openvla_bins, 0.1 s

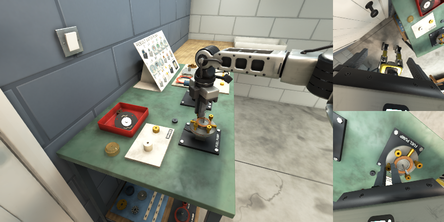R 126 5 598, 0 81 59, 39 54 -74, 15. L -267 -97 132, 0 81 59, 91 -25 34, 110. Base. Head -25 36. Camera 456, 0 -81 -59

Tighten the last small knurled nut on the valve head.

128 128 128 128 128 128 60 128 128 128 128 128 128 255 128 128 128 128 128
